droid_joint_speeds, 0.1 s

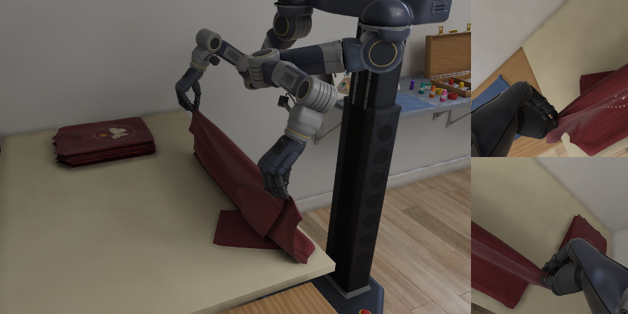R joints 75 44 -70 116 41 -98 17, 415 -297 997, -19 -1 -98, 98 0 -19, 0, tips 15 36 125, 21 50 126, 4 50 126, -13 48 122, -27 49 109. L joints -36 76 94 114 -51 -87 -79, 419 305 996, -19 0 -98, -98 0 19, 0, tips 14 -35 125, 21 -50 125, 2 -49 126, -12 -47 122, -28 -49 109. Torso joints 653. Base. Camera 867 1030 1505, -38 -81 -45, -91 42 0

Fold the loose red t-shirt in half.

[-0.15, -0.08, -0.05, -0.30, -0.16, 0.22, 0.02, 1.00, 0.000, 0.000, 0.000, 0.000, 0.000, 0.000, 0.000, 0.000, 0.000, 0.000, 0.000, 0.000, 0.000, 0.000, 0.000, 0.00, -0.12, 0.12, -0.27, 0.14, 0.22, 0.16, 1.00, 0.000, 0.000, 0.000, 0.000, 0.000, 0.000, 0.000, 0.000, 0.000, 0.000, 0.000, 0.000, 0.000, 0.000, 0.000, 0.000, 0.000, 0.000, 0.00]
